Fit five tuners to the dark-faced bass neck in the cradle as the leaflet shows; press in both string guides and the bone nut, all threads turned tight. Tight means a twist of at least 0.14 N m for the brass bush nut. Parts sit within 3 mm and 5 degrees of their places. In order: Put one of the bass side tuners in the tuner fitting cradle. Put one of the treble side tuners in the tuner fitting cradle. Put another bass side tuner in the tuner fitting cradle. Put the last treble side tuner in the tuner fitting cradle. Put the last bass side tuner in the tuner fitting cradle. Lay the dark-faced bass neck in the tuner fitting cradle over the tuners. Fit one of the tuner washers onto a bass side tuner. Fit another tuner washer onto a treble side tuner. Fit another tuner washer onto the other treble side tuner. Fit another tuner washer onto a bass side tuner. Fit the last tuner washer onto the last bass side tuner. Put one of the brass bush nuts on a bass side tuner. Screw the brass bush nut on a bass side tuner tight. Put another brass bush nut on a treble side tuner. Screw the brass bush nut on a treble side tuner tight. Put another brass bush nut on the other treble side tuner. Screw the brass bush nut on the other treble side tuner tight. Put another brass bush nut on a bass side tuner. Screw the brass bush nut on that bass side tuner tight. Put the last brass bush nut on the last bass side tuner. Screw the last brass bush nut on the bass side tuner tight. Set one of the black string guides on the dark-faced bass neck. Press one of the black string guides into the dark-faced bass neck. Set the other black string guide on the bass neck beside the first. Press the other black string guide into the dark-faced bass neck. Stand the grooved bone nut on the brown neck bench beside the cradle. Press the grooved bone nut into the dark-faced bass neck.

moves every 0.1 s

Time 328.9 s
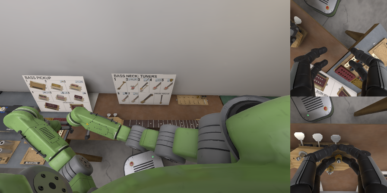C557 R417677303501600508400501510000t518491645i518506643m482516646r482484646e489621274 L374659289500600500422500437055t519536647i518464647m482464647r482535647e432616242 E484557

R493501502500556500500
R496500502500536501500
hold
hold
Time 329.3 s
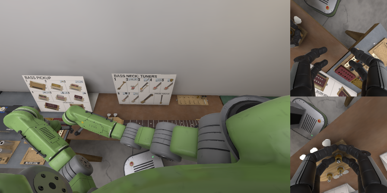C557 R415677303505600507419500559000t518491645i518506643m482515646r482484646e485617275 L374659288500600500422500437055t519536647i518464647m482464647r482535647e432616241 E484557

hold
hold
hold
R501499499t500498500i500503501m500494498r500507498
R501494499500500500500t500493501i500508502m500500499r500501499
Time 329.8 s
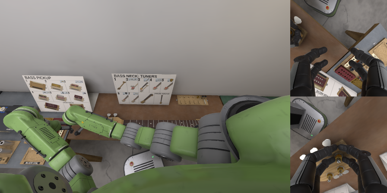C557 R415677304505600507419500559000t518491645i518507644m482515646r482484646e485617275 L374659288500600500422500437055t519536647i518464647m482464647r482535647e432616242 E484557

R502489499500498500500t500490502i500512503m500504501r500497501
R503486498500490500500i500511503r500496501
R504487498500481500500m500504501r500496501
R506492499500474500500m500502500
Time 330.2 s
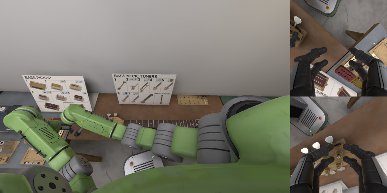C557 R415672303503600507410500543022t518481647i518519647m482519647r482481647e486618275 L374659288500600500422500437055t519536647i518464647m482464647r482535647e433616241 E484557

R507496500501468500500t500499500i500501500
R508500501501459499500
R507500503501450500500
R507499504501446500500
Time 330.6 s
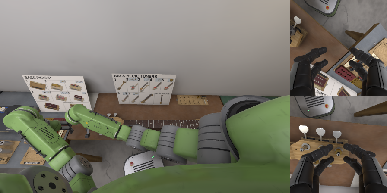C557 R417672304499600509400500490023t518480647i518520647m482520647r482480647e491621274 L374659288500600500422500437055t519536647i518464647m482464647r482535647e432616242 E484557

R506499504502445500500
R504499505502444501500
R502499505501444501500
R500499504501445501500
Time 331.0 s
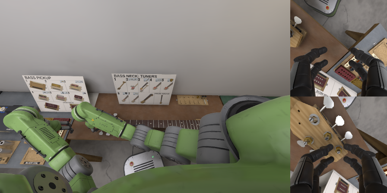C557 R418671306491599507439500421023t518480647i518520647m482520647r482480647e495624275 L374659288500600500422500437055t519536647i518464647m482464647r482535647e432616242 E484557

R499499503501445501500
R499499502500445501500
R498499500500445502500
R498499499499444502500
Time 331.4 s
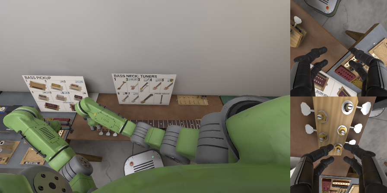C557 R417671307487599498515500401023t518480647i518520647m482520647r482480647e495622277 L374659288500600500422500437055t519536647i518464647m482464647r482535647e432616241 E484557

R498498498499444502500
R499498497499445501500
R501499496499445501500
R501498496499444501500
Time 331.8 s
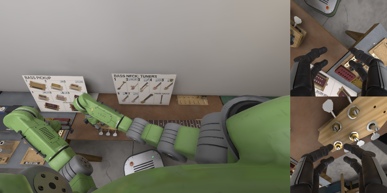C557 R417671305493599486588499453023t518480647i518520647m482520647r482480647e491617281 L374659288500600500422500437055t519536647i518464647m482464647r482535647e432616241 E484557

R502498495499444501500
R504498495499445501500
R506498496498445501500e489488502
R508498498499445500500e488488501
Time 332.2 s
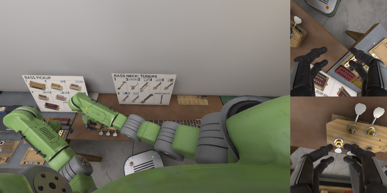C557 R418670304506598483595500531023t518480647i518520647m482520647r482480647e486611283 L374658288500600500422500437055t519536647i518464647m482464647r482535647e432615241 E484557

R509499499499444499500e488488499
R507498501499444499500e489485498 Le499500501
R506500503499445499500
R504504505499444499500
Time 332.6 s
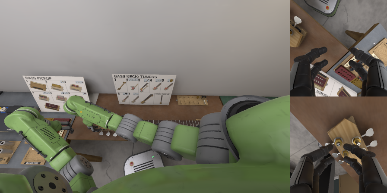C557 R421672305518598492542500591023t518480647i518520647m482520647r482480647e482607282 L374660288500600500422500437055t519536647i518464647m482464647r482535647e432617241 E484557

R503509505499448499500
R502511503500467499500
R502511501500488500500t500503500i500497500m500497500r500504500
R502507500t500505500i500494500m500495500r500506500
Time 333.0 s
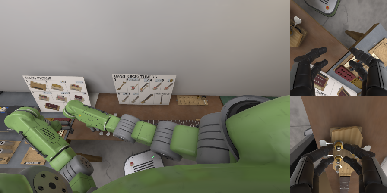C557 R422677307522598499503500600020t518482647i518518647m482519647r482481647e480606280 L374660288500600500422500437055t519536647i518464647m482464647r482535647e433617241 E484557

R502503500t500505500
Rt500504500m500495500r500504500
Rt500504498i500494497m500495498r500506497
Rt500508496i500488495m500490496r500511495
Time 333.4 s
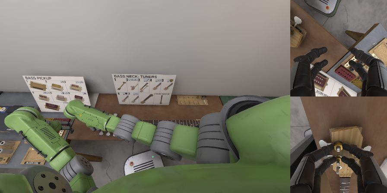C557 R421677307521598499504500600016t518484647i518516647m482514646r482487646e480606280 L374659288500600500422500437055t519536647i518464647m482464647r482535647e432617241 E484557

Rt500512494i500483492m500487493r500514493
R501500498500504500500t500511495i500484493m500490495
R501499496500524500500t500510496i500486494m500495498r500505498
R500499494500546500500t500508498i500488496m500498500r500502500
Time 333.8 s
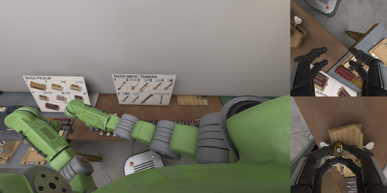C557 R421677306520598494527500596014t518485646i518515646m482507643r482494643e480606281 L374660288500600500422500437055t519536647i518464647m482464647r482535647e432617241 E484557

R498499493501558500500t500509497i500486495m500496499r500504499
R497499493501560500500t500510496i500485494m500494498r500505498
R496500495500560501500t501511496i500483494m500492497r500507497
R495500496500560501500i500482493m500493497
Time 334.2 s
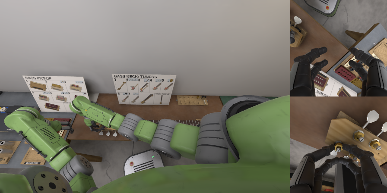C557 R419677303508598481591500541014t518485646i518515646m482507643r482494643e483610283 L374660288500600500422500437055t519536647i518464647m482464647r482535647e432617241 E484557

R495499497500560500500i500483493
R494499499500560500500
R494500501500560500500
R495500502500560500500
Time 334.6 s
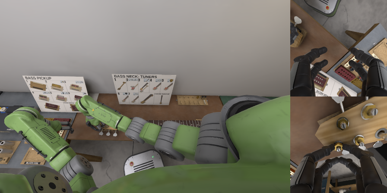C557 R415677303491598482590500456014t519485646i518515646m482507643r482495643e490618282 L374660288500600500422500437055t519536647i518464647m482464647r482535647e432617241 E484557

R496500503500560500500
R497500505500560500500
R498500506500560500500
R499500506500561500500
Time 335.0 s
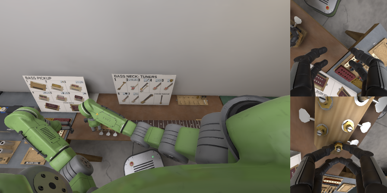C557 R413677306481598493534500406014t519485646i518515646m482507643r482495643e496623278 L374660288500600500422500437055t519536647i518464647m482464647r482535647e432617241 E484557

R501500506500561500500
R502500506500560500500
R504500506500560500500
R505500505501560500500
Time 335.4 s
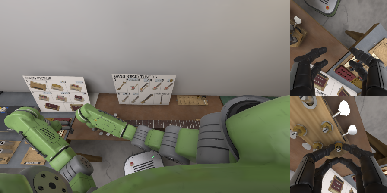C557 R414677309483598510449500414014t519485646i518515646m482507643r482495643e496625275 L374660288500600500422500437055t519536647i518464647m482464647r482535647e432617241 E484557

R506500504501560500500
R507500503500560500500
R508500501500560500500
R508500500500560500500
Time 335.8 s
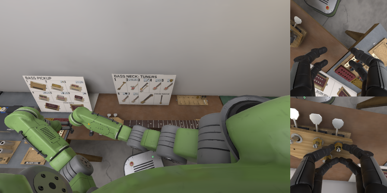C557 R417677311500598520400501496014t519485646i518515646m482507643r482495643e491622274 L374660288500600500422500437055t519536647i518464647m482464647r482535647e432617242 E484557

R508500498500560500500e484490504
R508499497501556500500t500509497i500487496m500495498r500505498
R505495497501536500500t500503499i500496499m500498499r500502499
R502491499500510500500t500499500i500501500m500501500r500499500
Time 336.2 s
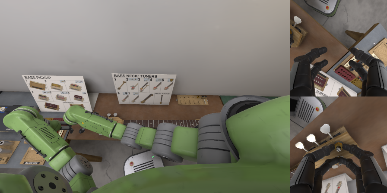C557 R420676310513598517418501557016t518484647i518516647m482507644r482494643e486617275 L374659288500600500422500437055t519536647i518464647m482464647r482535647e433616241 E484557

R499488501500480501500t500499500m500501500r500499500
R497488501500457501500t500499499i500502499m500502500r500498500
R496494500500446500500t500496500i500504500m500506501r500494501
R494498500500444500500t500497500m500508502r500491502
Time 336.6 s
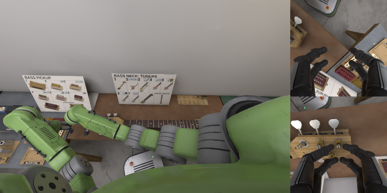C557 R418672311502598520400500509019t518482646i518517646m482510644r482492644e490620274 L374658288500600500422500437055t519536647i518464647m482464647r482535647e432616242 E484557

R494500499500445500500m500509502r500490502
R495500497500444500500r500493502
R496499496500444500500m500504501r500495501
R497499495500444500500r500497501
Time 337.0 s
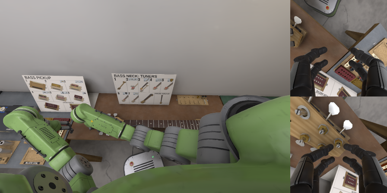C557 R415672310487598515426501433023t518481647i518519646m482518646r482482646e495623274 L374659288501600500422500437055t519536647i518464647m482464647r482535647e432616242 E484557

R498499494500445501500m500502501
R499499494500445501500
R500499493500445500500
R501499492500444500500
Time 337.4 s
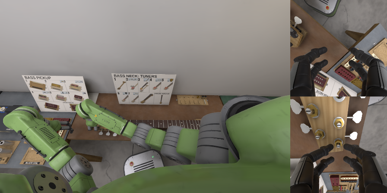C557 R413672307480598501498500400023t518481647i518519646m482520647r482480646e496623277 L374658288500600500422500437055t519536647i518464647m482464647r482535647e432616242 E484557

R502499493500444500500
R504500494500444500500
R505499495499444500500
R506498495499445500500
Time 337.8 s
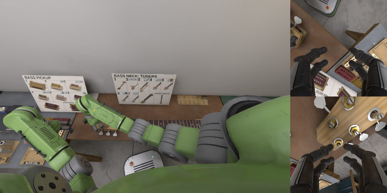C557 R415672304488598483578499438023t518481647i518519646m482520647r482480646e493619280 L374658288500600500422500437055t519536647i518464647m482464647r482535647e432616241 E484557

R507499496500444500500
R508500497500444500500
R508499498500444501500
R507498499500444501500e486484503
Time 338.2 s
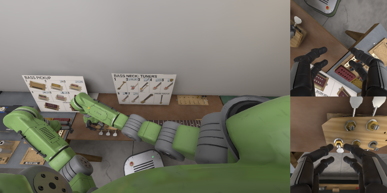C557 R417672303501598479600500504023t518481647i518519646m482520647r482480646e487612283 L374658288500600500422500437055t519536647i518464647m482464647r482535647e432616241 E484557

R507499501500444500500e485484501
R507499502500445500500e486486500
R507499504500445500500e489487497
R506499504500444500500e491488495 Le499500501
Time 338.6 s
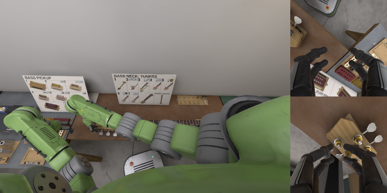C557 R421673305517598488557500582023t518481647i518519646m482520647r482480646e482607283 L374659288500600500422500437055t519536647i518464647m482464647r482535647e432617241 E484557

R505502505500444500500
R503505505500448500500
R502507503500467500500
R502508501t500503500i500498500m500497500r500502500
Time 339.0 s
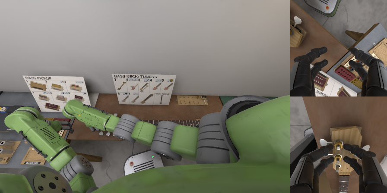C557 R421676307522598499501500600023t518481647i518519646m482520647r482480646e480605280 L374660288500600500422500437055t519536647i518464647m482464647r482535647e432617242 E484557

R502506499500498501500t500505500i500496500m500495500r500504500
R502503499t500505500i500496500m500495500r500504500
Rt500504500i500495500m500495500r500504500
Rt500503499i500497499m500497499r500502499
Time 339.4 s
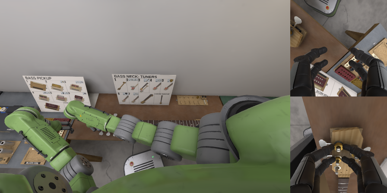C557 R421677307521598500500500600016t518484647i518517647m482514647r482485646e480606280 L374660288500600500422500437055t519536647i518464647m482464647r482535647e432617241 E484557

Rt500507497i500491497m500492497r500508497
Rt500511495i500485494m500487494r500513495
R501500499500504500500t500512495i500484493m500487494r500513495
R501500497501525500500t500512495i500483493m500490495r500510496
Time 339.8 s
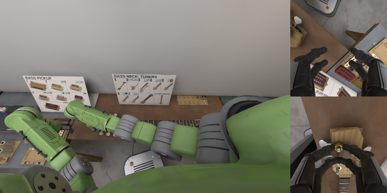C557 R421677307521598498507500600014t518486646i518515646m482506643r482493643e480606280 L374660288500600500422500437055t519536647i518464647m482464647r482535647e432617242 E484557

R500499494501547500500m500493497r500507497
R498499494500558500500
R497499495500560500500i500484494
R496499496500560500500
